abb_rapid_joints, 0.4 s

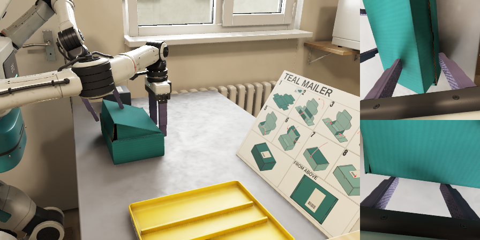R joints 98 9 -94 60 -82 91 48, 563 -49 57, 0 0 -100, -5 100 0, 90. L joints 130 12 -111 114 -78 69 9, 408 13 112, 35 2 -94, -94 -5 -35, 80. Torso joints 222. Base. Camera 317 -999 500, 30 87 -39, 95 -32 0
T_ROB_R: MoveAbsJ [97.6,8.8,-94.0,59.7,-82.1,91.2,48.0], vmax, fine, tool0;
T_ROB_R: g_MoveTo 89.8;
T_ROB_L: MoveAbsJ [130.4,12.2,-110.7,114.1,-77.7,68.9,8.9], vmax, fine, tool0;
T_ROB_L: g_MoveTo 80.2;
Set_torso [222.0];
Set_base [0.0,0.0,0.0];

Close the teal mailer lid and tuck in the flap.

T_ROB_R: MoveAbsJ [97.5,8.8,-94.0,59.5,-82.1,91.3,47.8], vmax, fine, tool0;
T_ROB_L: MoveAbsJ [124.7,13.2,-109.7,108.2,-70.2,71.2,0.5], vmax, fine, tool0;
T_ROB_L: g_MoveTo 79.9;
Set_base [0.0,-0.1,0.0];
